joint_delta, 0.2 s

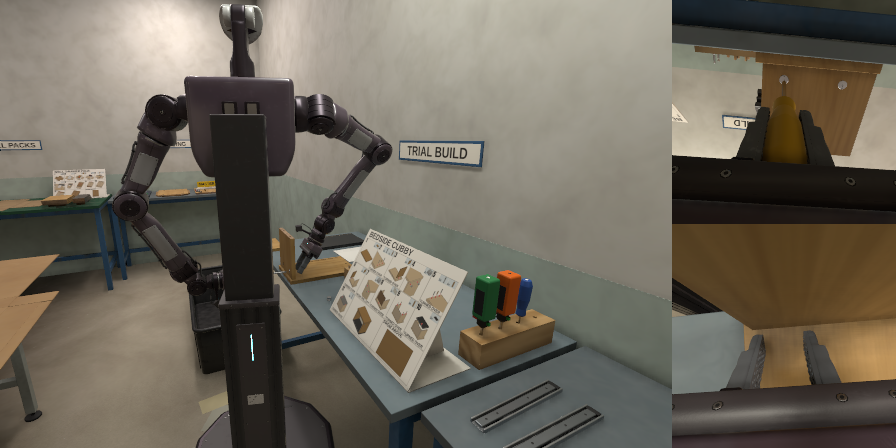R joints 56 54 -123 99 -20 5 19, 253 -153 45, -14 53 -84, 97 26 0, 36. L joints -1 31 -71 60 -4 61 5, 212 17 43, 24 -97 0, 97 24 0, 27. Torso joints 928. Base. Camera -1054 -110 556, 96 -14 -24, -15 -99 0

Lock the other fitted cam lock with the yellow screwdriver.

R500500500501500499500500 L500500500500500500500473
